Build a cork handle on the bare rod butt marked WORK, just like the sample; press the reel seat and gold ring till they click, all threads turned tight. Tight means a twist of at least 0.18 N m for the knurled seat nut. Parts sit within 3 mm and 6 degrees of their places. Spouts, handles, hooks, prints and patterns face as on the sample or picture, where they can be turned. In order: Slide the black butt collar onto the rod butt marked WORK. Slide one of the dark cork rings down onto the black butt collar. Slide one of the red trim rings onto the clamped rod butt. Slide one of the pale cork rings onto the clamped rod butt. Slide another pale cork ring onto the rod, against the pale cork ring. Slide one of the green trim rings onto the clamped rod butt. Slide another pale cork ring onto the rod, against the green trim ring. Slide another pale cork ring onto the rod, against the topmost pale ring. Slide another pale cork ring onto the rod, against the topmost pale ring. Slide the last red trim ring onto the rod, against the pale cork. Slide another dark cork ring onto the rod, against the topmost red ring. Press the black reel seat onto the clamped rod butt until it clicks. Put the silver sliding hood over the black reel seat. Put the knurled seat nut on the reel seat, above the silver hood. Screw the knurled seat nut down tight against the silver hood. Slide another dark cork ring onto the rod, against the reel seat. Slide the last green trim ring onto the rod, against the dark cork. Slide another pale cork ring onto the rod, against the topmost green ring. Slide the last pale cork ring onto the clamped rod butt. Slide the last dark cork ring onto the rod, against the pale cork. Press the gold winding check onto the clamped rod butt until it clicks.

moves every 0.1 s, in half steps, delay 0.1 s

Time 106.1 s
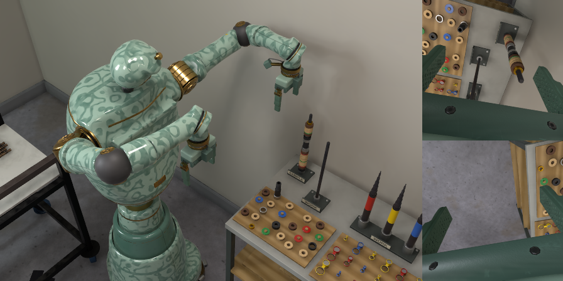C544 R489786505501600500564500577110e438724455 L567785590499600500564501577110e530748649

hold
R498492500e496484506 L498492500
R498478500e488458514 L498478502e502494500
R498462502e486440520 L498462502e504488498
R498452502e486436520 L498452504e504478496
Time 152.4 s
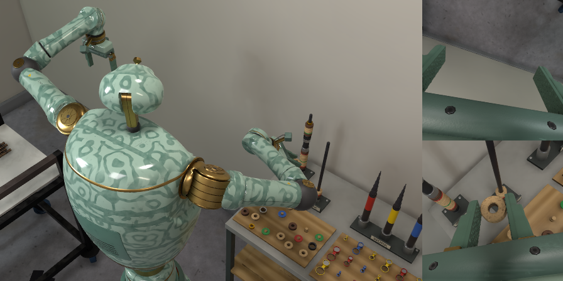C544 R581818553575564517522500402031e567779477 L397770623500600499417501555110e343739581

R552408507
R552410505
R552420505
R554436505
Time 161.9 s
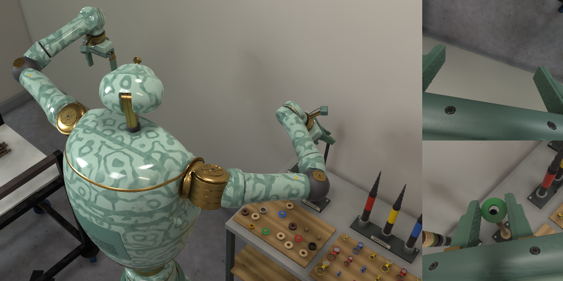C544 R604798556575564517522500402031e572768475 L397771623500600499417501555110e343740581

hold
hold
hold
R502502502
R504506502
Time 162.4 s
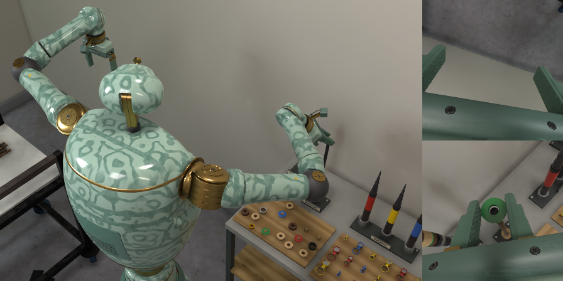C544 R605799556575564517522501402031e572768475 L397770623500600499417501555110e343740581

R502516502
R500524500
R500516500
hold
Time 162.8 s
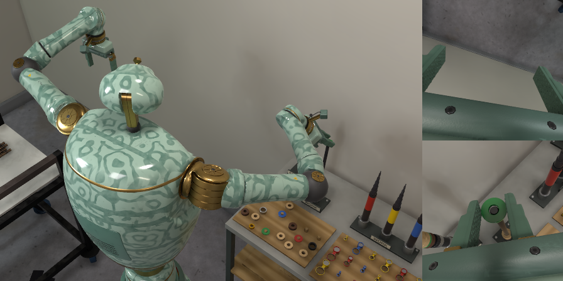C544 R605803556575564517522501402031e571770475 L397770623500600499417501555110e343740581

hold
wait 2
R498524498
R498550498
R500574500
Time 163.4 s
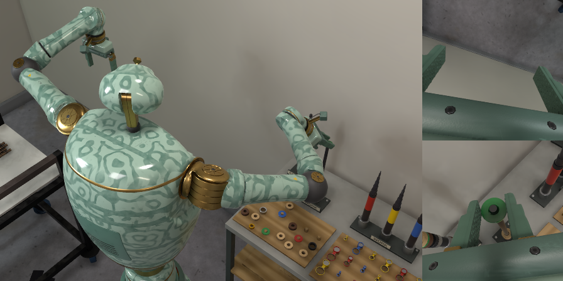C544 R605806556575564517522501402031e571772475 L397770623500600499417501555110e343740581

R500590500
R498598500
R498598500
R498598500
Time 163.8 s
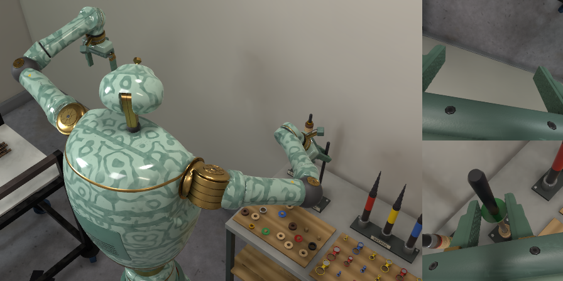C544 R605826556575564517521500402030e567780477 L397770623500600499417501555110e343740581

R498596500
R498596500
R498596500e474530524
R498586500
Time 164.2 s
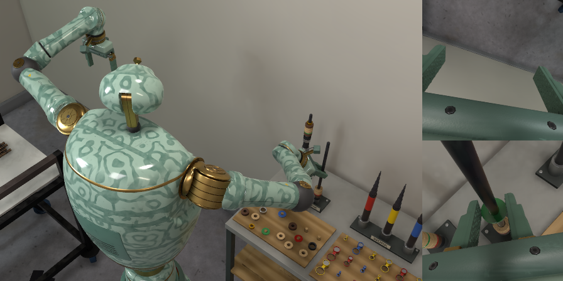C544 R605848556575564517521500402030e562787481 L397770623500600499417501555110e343740581

R498570500
R498552500
R498532500
R498514500
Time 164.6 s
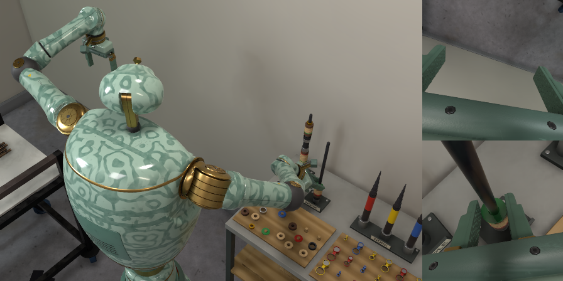C544 R606862557575564517521500402030e557792485 L397770623500600499417501555110e343739581

hold
hold
hold
R498506500500500502511
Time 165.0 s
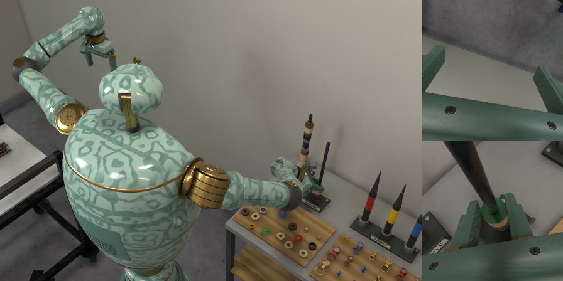C544 R606862557575564517521500402030e557792485 L397770623500600499417501555110e343739581

hold
hold
hold
R488494496
